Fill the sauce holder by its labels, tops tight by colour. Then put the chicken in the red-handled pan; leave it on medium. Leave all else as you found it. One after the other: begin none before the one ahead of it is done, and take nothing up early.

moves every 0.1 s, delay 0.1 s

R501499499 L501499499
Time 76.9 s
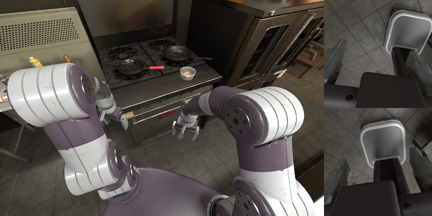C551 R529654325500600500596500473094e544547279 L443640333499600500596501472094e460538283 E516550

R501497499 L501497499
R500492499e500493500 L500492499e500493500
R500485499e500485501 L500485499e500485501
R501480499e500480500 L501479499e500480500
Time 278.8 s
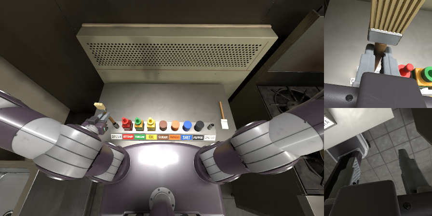C561 R615659287500600500597500475062e582542273 L427652322508549587599501490014e417555273 E500560

L500515500
L500519500
L500524499
L499525499
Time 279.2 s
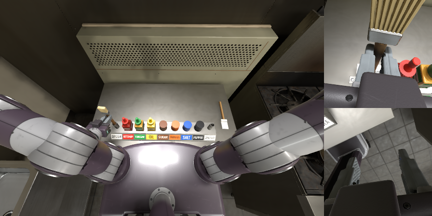C561 R615659287500600500597500475062e582542273 L427660322508548587599501490014e411565275 E500560

L500523499
L500518499
L500512500
L500505500
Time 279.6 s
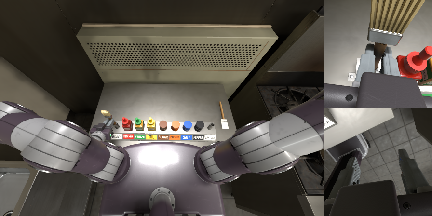C561 R615659287500600500597500475062e582542273 L427669322508548587599501490014e407574277 E500560

hold
hold
hold
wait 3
R500503506501500499476 L501500500500500500513
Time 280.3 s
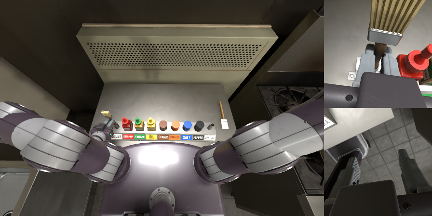C561 R615659287500600500597500475062e582542273 L427669322508549587600501490015e407574277 E500560

R500508514502500497500
R500516525503498495500
R500524536504497493500 L499498499
R500528543506496492500 L499495493
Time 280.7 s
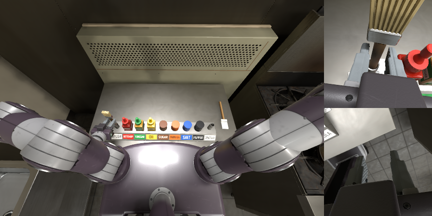C561 R615668300508600505597493478038e585546280 L427669321508549587599501490027e407574277 E500560

R499529546507495492500 L498492487499500501500
R499529546508495492500 L492490485495499504500
R499529547509494492500 L485490485489498507500
R498528548512494495500 L474492489479496512500
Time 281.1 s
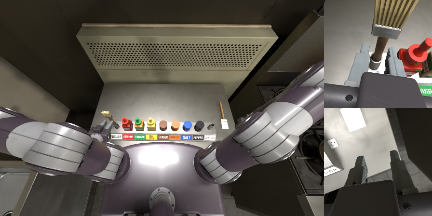C561 R615681320519597517598484485038e589557294 L422665315501560580599508492027e410565270 E500560

R495527549515494499500 L464493493471494516500
R493527548519494505500 L458491490466490515500
R492526545522493510500 L453488483463486512500
R492519532518494510500 L454486472464483504500
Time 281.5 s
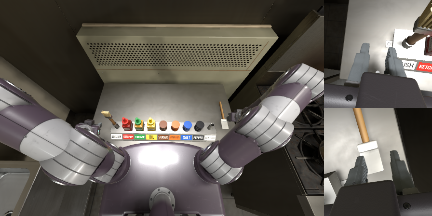C561 R612692337510591541599494490038e597571303 L405662310479587545597524497027e432545273 E500560

R493511518511497505500e516520508 L457487462467480497500e507487502
R495504508506499501500 L465492464476483493500
R497501502 L481495473486487489500
L486496477493490491500
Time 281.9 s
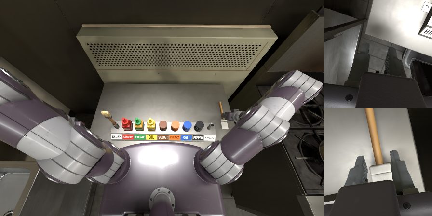C561 R611696343504587550600499492038e601577306 L391659295483598506598516515027e431542274 E500560

L489498479495492492500
L490499481495492491500
L491499482497493491500
L493499484499495492500
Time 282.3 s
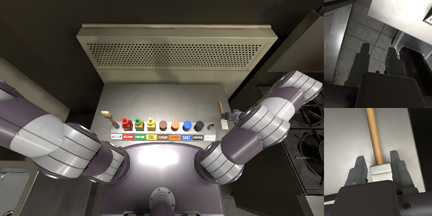C561 R611696343504586550600500492038e601577306 L387658286497600500597503525027e424543272 E500560

L496499490500497495500
hold
hold
hold
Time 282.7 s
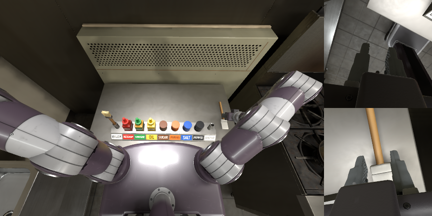C561 R611695343504586550600500492038e601577306 L387658285500600500596500526027e423543271 E500560

hold
R499506504500498501500
R499513509500497501500
R500519512
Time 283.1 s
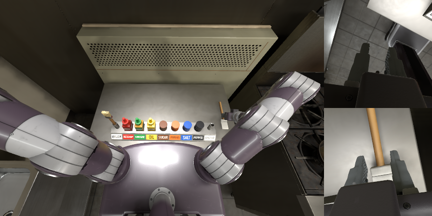C561 R610700346502587550600500495038e602580308 L387658285500600500596500526027e423543272 E500560

R501522513500499500500
R500518511
R500511507500500500462
R500505502
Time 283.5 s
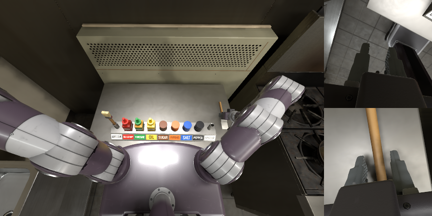C561 R610707350501587550600501496033e602588311 L387658285500600500596500526027e422543271 E500560

R500500500
hold
R500498500
R500492499500499499500
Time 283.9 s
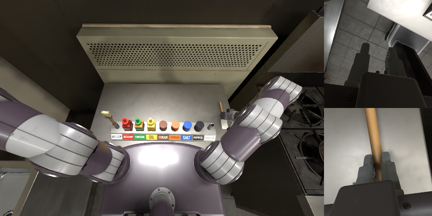C561 R610707350502587550600501495014e602588312 L387658285500600500596500526027e423543271 E500560

R499485499501495497500
R497479498504484491500
R495476496506473485500
R494474494507467482500
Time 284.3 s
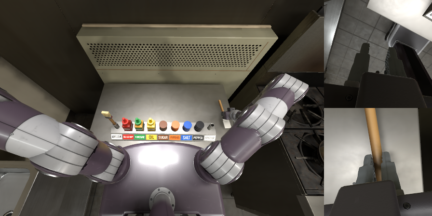C561 R609699349501584554597487518014e601582308 L387658285500600500596500526027e423543271 E500560

R493472494508465480500
R493472494509465479500
R492472494509465478500
R491472494509466477500
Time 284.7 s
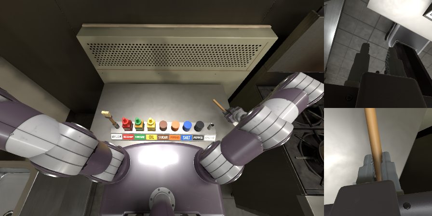C561 R606685347494576565560450563014e601574301 L387658285500600500596500526027e422543271 E500560

R491473493510466477500
R491473492510466477500
R490473491511467476500
R489474491512468475500
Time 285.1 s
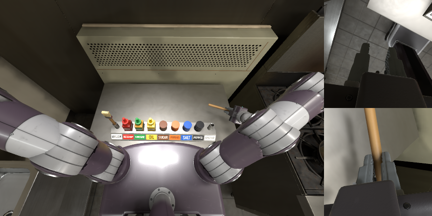C561 R602674344487569571509430570014e599567294 L387658285500600500596500526027e423543271 E500560

R488474490512468475500
R488474489512468475500
R487476488513469475500
R485477487514470475500
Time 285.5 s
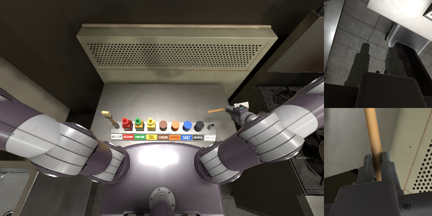C561 R597663339477562575451426546014e597560286 L387658285500600500596500526027e423543272 E500560

R484478486514470475500
R483480484515470474500
R482482482516470474500
R481485481516470475500e497494487
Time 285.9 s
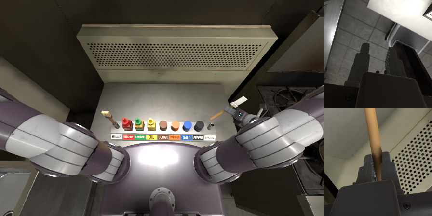C561 R590655332466556576414449499014e593556279 L387658285500600500596500526027e423543272 E500560

R481488480516471475500e498496489
R480491480517473476500e499498489 L500500500
R481494481516475479500
R486497486512481485500
